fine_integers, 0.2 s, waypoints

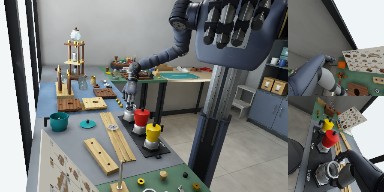R 91 -436 102, 0 0 -100, 92 38 0, 53, tips 14 13 124, 24 81 125, 6 81 125, -10 42 59, -22 41 53. L 631 38 536, 0 0 -100, -100 0 0, 96, tips 15 12 123, 21 -106 124, 4 -106 125, -13 -107 122, -28 -104 102. Base. Camera 949 86 538, -83 -43 -35, -50 86 11
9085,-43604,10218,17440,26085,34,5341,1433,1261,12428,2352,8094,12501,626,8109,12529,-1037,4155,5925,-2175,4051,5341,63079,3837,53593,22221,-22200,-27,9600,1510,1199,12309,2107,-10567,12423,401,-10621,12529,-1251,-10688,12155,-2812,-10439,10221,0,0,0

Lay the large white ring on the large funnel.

8976,-43546,9969,17433,26082,-45,3870,1468,1821,12416,2301,7867,12476,625,7743,12478,-1055,4174,5911,-2118,4040,5385,63015,3938,53619,22219,-22198,-20,9600,1510,1198,12309,2107,-10567,12423,401,-10621,12529,-1251,-10688,12155,-2812,-10439,10221,7,-7,-1
